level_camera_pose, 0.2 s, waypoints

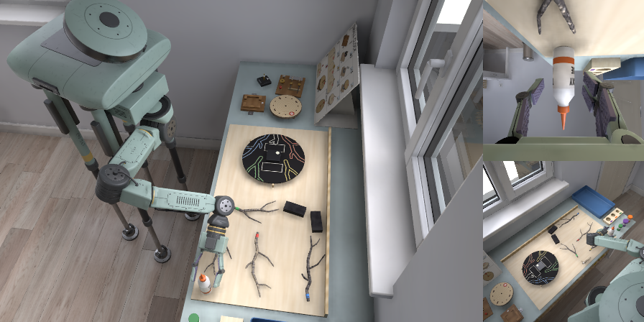R -179 1263 493, -24 44 -86, 96 0 -27, 68. Base. Camera 1338, -4 79 61, 100 5 0
R455816373476544414596500473068 B500500500

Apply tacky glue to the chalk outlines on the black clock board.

R455816372476544414596500474068
